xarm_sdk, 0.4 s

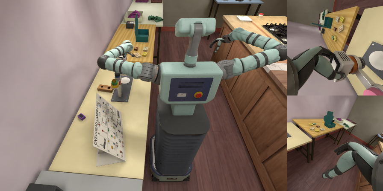R 413 -294 1167, -5 40 -91, 99 13 0, 71, tips 13 -3 105, 17 81 105, 3 81 105. L 523 447 1034, 5 48 -87, -99 11 1, 52, tips 12 -8 105, 17 -72 105, 4 -73 106. Base. Camera -711 260 1762, 71 0 -70, -1 -100 -1
right.set_servo_cartesian([412.5, -293.9, 1167.2, 179.8, -23.9, 97.4])
right.set_gripper_position(753)
right.move_thumb(12.7, -2.9, 104.5)
right.move_index(17.3, 81.3, 105.2)
right.move_middle(3.2, 80.9, 105.4)
left.set_servo_cartesian([522.7, 447.2, 1034.1, 179.5, 29.0, -96.5])
left.set_gripper_position(543)
left.move_thumb(12.4, -8.3, 104.6)
left.move_index(16.9, -72.3, 105.5)
left.move_middle(3.6, -72.6, 105.6)
base.move(0.0, 0.0, 0.0)

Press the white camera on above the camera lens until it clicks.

right.set_servo_cartesian([412.0, -295.1, 1167.1, 179.8, -23.9, 97.4])
right.set_gripper_position(757)
right.move_thumb(12.8, -3.1, 104.5)
right.move_index(17.2, 81.5, 105.2)
right.move_middle(3.3, 81.6, 105.4)
left.set_servo_cartesian([522.2, 446.5, 1023.7, 179.3, 29.0, -96.6])
left.set_gripper_position(387)
left.move_thumb(15.5, -50.2, 91.4)
left.move_index(16.6, -44.6, 100.6)
left.move_middle(4.0, -55.1, 102.5)
